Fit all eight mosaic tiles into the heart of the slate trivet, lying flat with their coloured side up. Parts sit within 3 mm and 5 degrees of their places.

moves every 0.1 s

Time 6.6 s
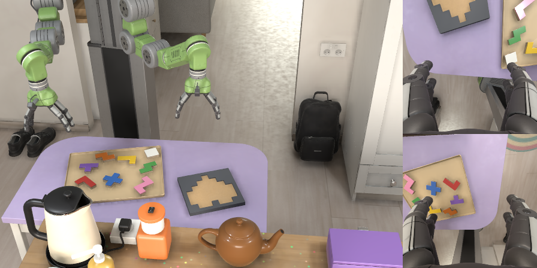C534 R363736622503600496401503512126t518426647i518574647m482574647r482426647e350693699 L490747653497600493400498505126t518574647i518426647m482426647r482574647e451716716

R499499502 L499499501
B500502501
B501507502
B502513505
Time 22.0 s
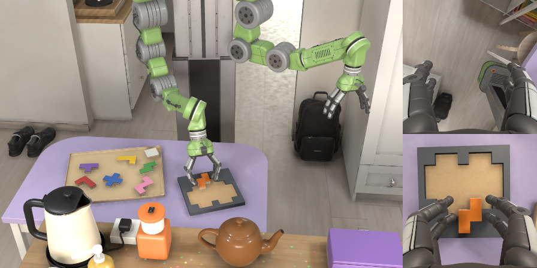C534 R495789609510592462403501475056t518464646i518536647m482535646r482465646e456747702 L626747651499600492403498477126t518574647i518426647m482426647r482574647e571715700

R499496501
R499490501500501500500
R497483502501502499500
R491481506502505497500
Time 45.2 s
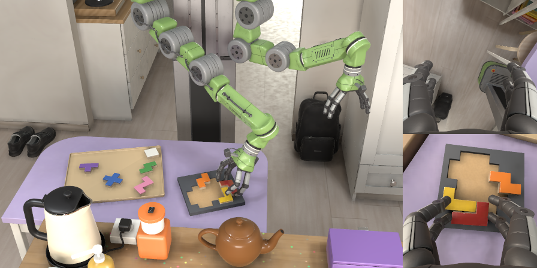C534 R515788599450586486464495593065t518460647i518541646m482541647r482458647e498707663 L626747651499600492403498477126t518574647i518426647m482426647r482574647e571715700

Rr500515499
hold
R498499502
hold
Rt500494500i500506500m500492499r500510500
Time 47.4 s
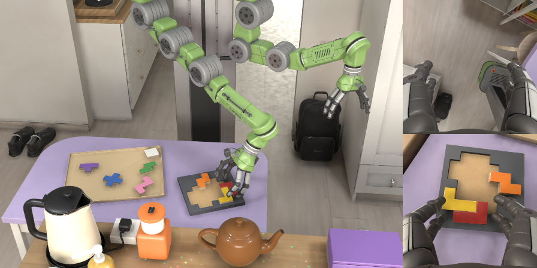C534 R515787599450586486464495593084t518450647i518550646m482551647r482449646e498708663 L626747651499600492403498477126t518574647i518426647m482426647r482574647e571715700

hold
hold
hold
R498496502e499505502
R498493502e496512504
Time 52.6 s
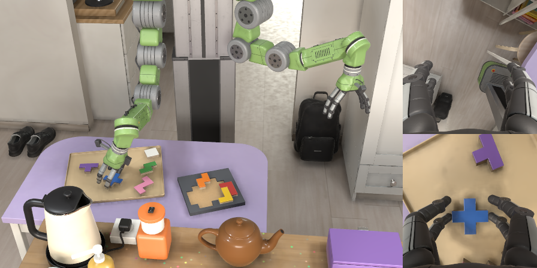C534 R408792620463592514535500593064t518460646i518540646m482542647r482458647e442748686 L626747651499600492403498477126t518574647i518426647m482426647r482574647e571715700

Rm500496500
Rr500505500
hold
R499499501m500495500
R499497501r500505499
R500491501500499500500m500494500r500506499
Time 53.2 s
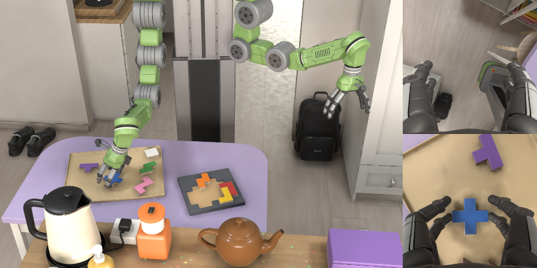C534 R408791620463592514535500594064t518460646i518540646m482542647r482458647e442748686 L626747651499600492403498477126t518574647i518426647m482426647r482574647e571715700

R502483500
R509479500500498500500
R521481499500496500500m500493499
R536486496500493500500r500506500
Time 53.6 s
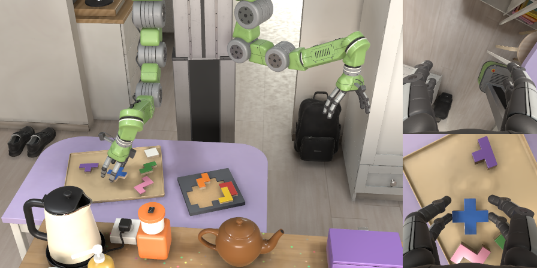C534 R414783619462592512531500595064t518460646i518540646m482542647r482458646e443745686 L626747651499600492403498477126t518574647i518426647m482426647r482574647e571715700

R550492494500491500500
R560497494500489500500m500493499
R564499494500488500500r500508499
R566499493500488499500
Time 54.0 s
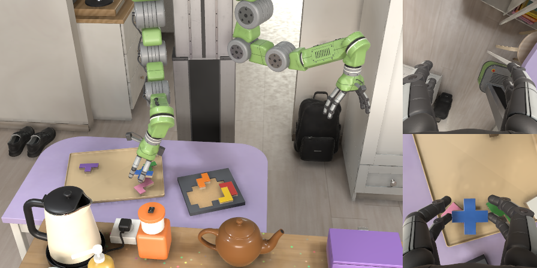C534 R440782616460592505515500599064t518460646i518540646m482542646r482458646e452744686 L626747651499600492403498477126t518574647i518426647m482426647r482574647e571715700

R566499493500488499500m500493499
R566500493500487499500m500492500r500508500
R566499493500487499500r500508500
R565499493500488499500
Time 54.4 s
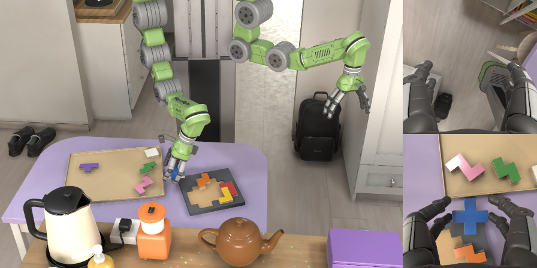C534 R469782612460592499496500600064t518460646i518540646m482542647r482458647e463741683 L626747651499600492403498477126t518574647i518426647m482426647r482574647e571715700

R565499493499488499500r500509499
R562500494499488499500m500491499e530485490 Le500501499
R558501494500488499500
R546504495500491499500
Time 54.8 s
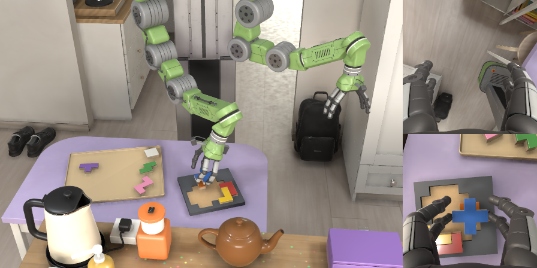C534 R495783609460591492479499598064t518460646i518540646m482542647r482459647e475736678 L626747651499600492403498477126t518574647i518426647m482426647r482574647e571715700

R530507497499494499500m500490499r500509499
R516507499499497498500
R505504499r500510499
R500502500500499499500
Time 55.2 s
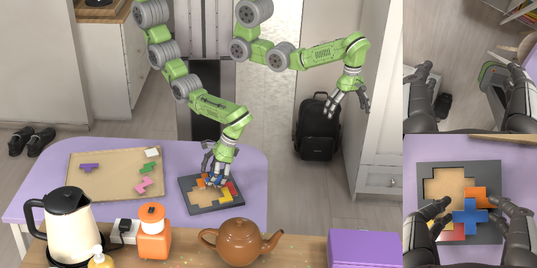C534 R501786608461592490475500597064t518460646i518540646m482542647r482459647e480734677 L626747651499600492403498477126t518574647i518426647m482426647r482574647e571715700

hold
Rm500489499
hold
Rr500511499
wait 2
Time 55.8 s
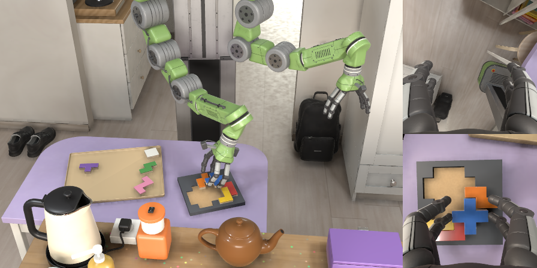C534 R501786608462592490475500597064t518460646i518540646m482542647r482459647e480734677 L626747651499600492403498477126t518574647i518426647m482426647r482574647e571715700

R498498501m500488499
hold
hold
Rm500488499r500512499
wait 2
Rm500487499
R499500501
R499502501499501500500r500513499
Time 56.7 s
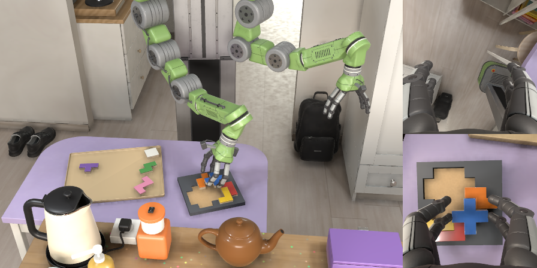C534 R501786608462592490475500597064t518460646i518540646m482541647r482458647e480734677 L626747651499600492403498477126t518574647i518426647m482426647r482574647e571715700

R499503501
R499502501
R499501501
hold
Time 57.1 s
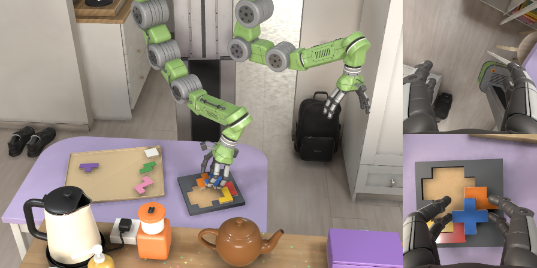C534 R501787608461592490476501597064t518460646i518540646m482541647r482459647e480735677 L626747651499600492403498477126t518574647i518426647m482426647r482574647e571715700

Rm500486498
Rr500514499
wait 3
R499500501
R499502501r500515498
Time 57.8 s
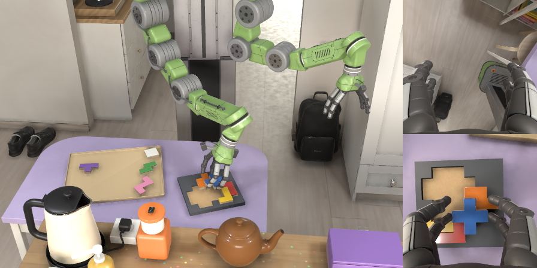C534 R501787608462592490476501597064t518460646i518540646m482541647r482458647e480735677 L626747651499600492403498477126t518574647i518426647m482426647r482574647e571715700

R499503501
R499503501
R499502501r500515498
Rm500486498
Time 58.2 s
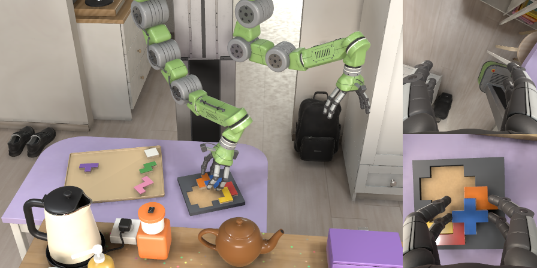C534 R501789608462592490476501597064t518460646i518540646m482541647r482459647e480735677 L626747651499600492403498477126t518574647i518426647m482426647r482574647e571715700

Rt500497500i500503500m500488499r500513498
R499499502t500492500i500508500m500494499r500507499
Rm500495500r500506499
Rm500496500r500505500
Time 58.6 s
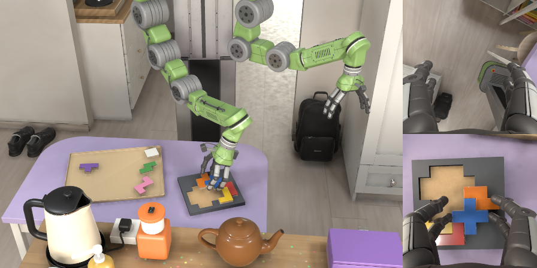C534 R501789608462592490476501597076t518453646i518546647m482542647r482458646e480736677 L626747651499600492403498477126t518574647i518426647m482426647r482574647e571715700

Rm500497500r500503500
Rm500498500r500502500
Rm500499500r500501500
Rm500501500r500501500
Rr500499500
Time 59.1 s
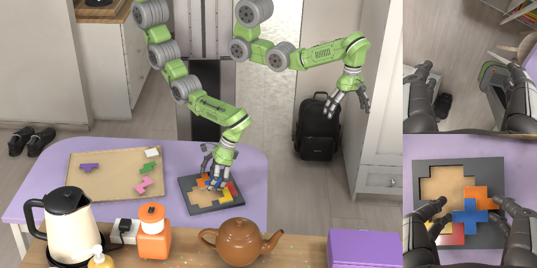C534 R501789608462592490476501597079t518452646i518548646m482543647r482457647e480735677 L626747651499600492403498477126t518574647i518426647m482426647r482574647e571715700

Rm500502500
Rm500503500r500497500
Rm500504500r500495500
hold
Rm500502500
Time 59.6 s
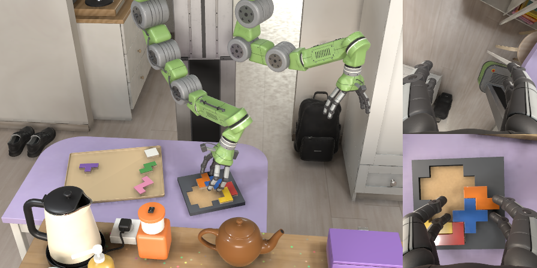C534 R501789608462592490476501597079t518452646i518548646m482547647r482453647e480735677 L626747651499600492403498477126t518574647i518426647m482426647r482574647e571715700

hold
Rm500501500
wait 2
R499497501
R498493501
R495486503500499500500
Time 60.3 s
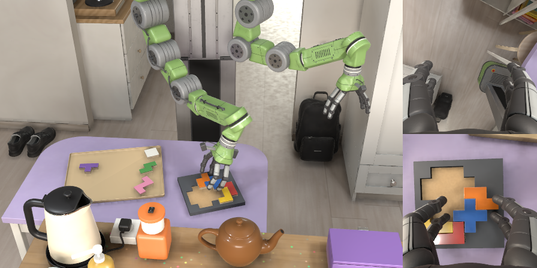C534 R500788608462592490476501597079t518452646i518548646m482548647r482453647e479735677 L626747651499600492403498477126t518574647i518426647m482426647r482574647e571715700

R489481506
R471482513500498500500
R454485519500497500500t500503500i500497500m500497500r500503500
R441492525501497500500t500509500i500491500m500492500r500508500
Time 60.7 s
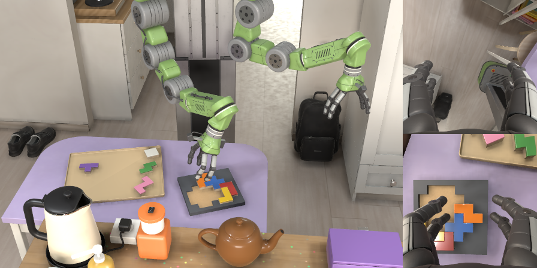C534 R487780614463592487472502596076t518454646i518546646m482546647r482454647e472739684 L626747651499600492403497477126t518574647i518426647m482426647r482574647e571715700

R435497527501496500500t500512500i500488500m500488500r500512500
R434500528501496501500t500501500i500497500m500497500r500503500
R434501528501496502500t500502500i500496500m500496500r500505500
R434503527501496501500t500504500i500496500m500496500r500504500
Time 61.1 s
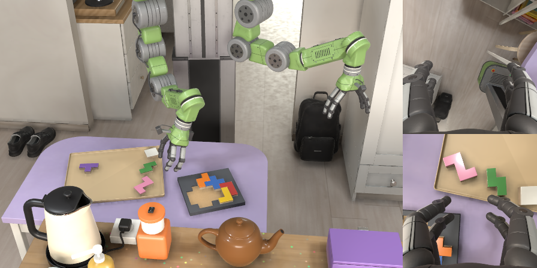C534 R459780625464592486466501594062t518461647i518538647m482539647r482462647e456745700 L626747651499600492403497477126t518574647i518426647m482426647r482574647e571715700

R436506526501496501500t500503500i500496500
R447509522500497501500t500501500i500498500m500498500r500502500
R461512517500498501500t500502500i500497500m500497500r500503500
R478510510t500503500i500496500m500497500r500504500
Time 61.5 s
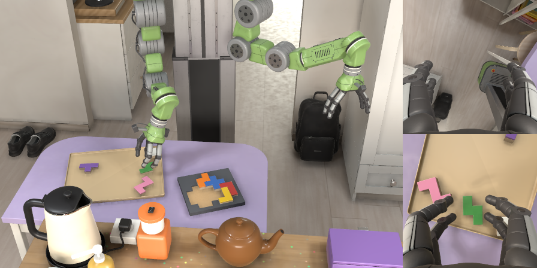C534 R440784634465592485462501592054t518464647i518535647m482535647r482466647e449750714 L626747651499600492403498477126t518574647i518426647m482426647r482574647e571715700

R491506504t500501500i500498500r500502500
R498503501i500501500m500501500r500499500
Rr500498500
hold
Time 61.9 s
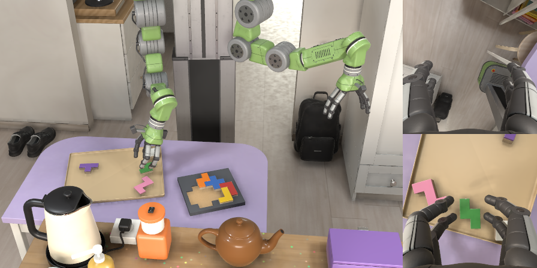C534 R439785634464592485462500592053t518465647i518534647m482535647r482466647e448750716 L626747651499600492403498477126t518574647i518426647m482426647r482574647e571715700

hold
R499501501500500501500
R500503501501500501500
R500506500501500501500
R500510500501500501500
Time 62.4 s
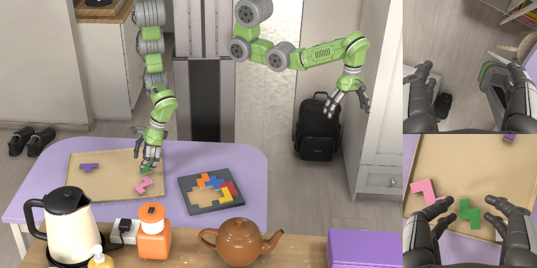C534 R439786634463592486462499592054t518465647i518535647m482535647r482466647e448751716 L626747651499600492403498477126t518574647i518426647m482426647r482574647e571715700

R499512501
R499511502t500503500i500497500m500497500r500503500
R499508502t500505500i500495500m500495500r500505500
R499504501t500505500i500495500m500495500r500505500
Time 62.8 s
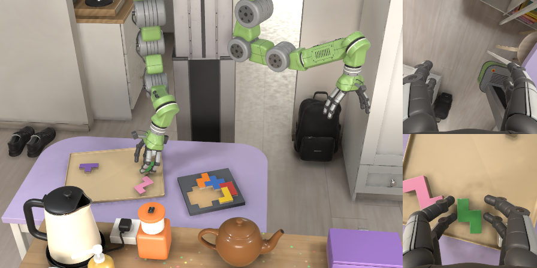C534 R439791634462591486462498592051t518466647i518533647m482534647r482467647e448752716 L626747651499600492403498477126t518574647i518426647m482426647r482574647e571715700

Rt500501500i500498500m500498500r500502500
Rt500501499i500498499m500497499r500503499
Rt500502499i500496499m500496499r500505499
Rt500503500m500496499
Ri500498500
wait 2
Ri500502501m500498500r500502500
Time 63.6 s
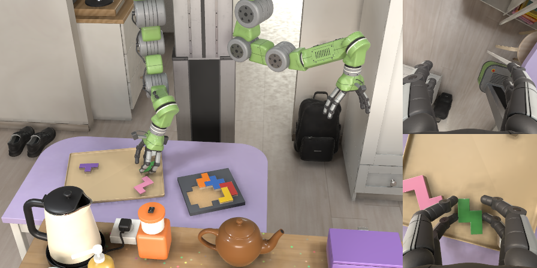C534 R439791634462591486462498592039t518472646i518527646m482530647r482470647e448752716 L626747651499600492403498477126t518574647i518426647m482426647r482574647e571715700

R500500500t500499500
Rm500497500r500503500
R500500501
Rm500496500
Rr500504500
Rm500496500
R499499501m500495499
R499497501r500505499
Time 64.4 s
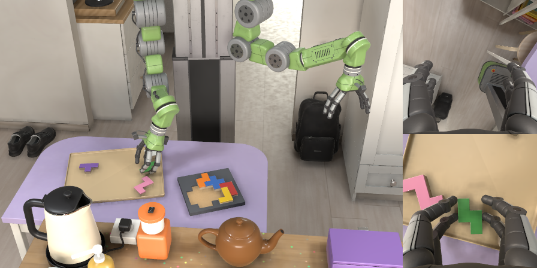C534 R439791634462592486462498592041t518471646i518528647m482530647r482470647e448752716 L626747651499600492403498477126t518574647i518426647m482426647r482574647e571715700

R499491501
R500482500500499500500m500495499
R504479496500496500500r500506499
R511481490500491500500m500494499
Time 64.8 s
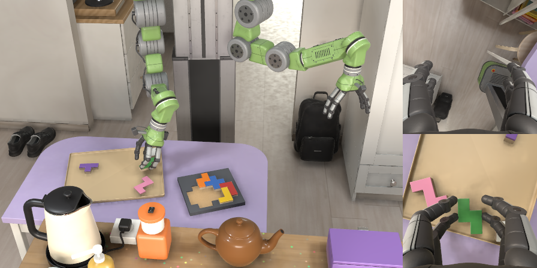C534 R440785633463592485460498591041t518471646i518528647m482530647r482470647e448750715 L626747651499600492403498477126t518574647i518426647m482426647r482574647e571715700

R522487479500482500500
R535493466500471499500
R543497456499464499500r500507498
R547499453499461499500m500493498
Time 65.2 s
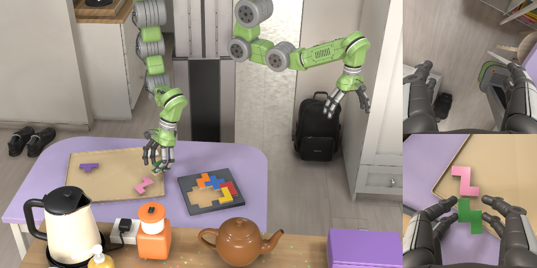C534 R451782622469592475434498575041t518471646i518529647m482530647r482470647e451749707 L626747651499600492403498477126t518574647i518426647m482426647r482574647e571715700

R548499452499460499500
R548499452499460498500r500507498
R548499452499460498500
R547501452499461498500r500508498
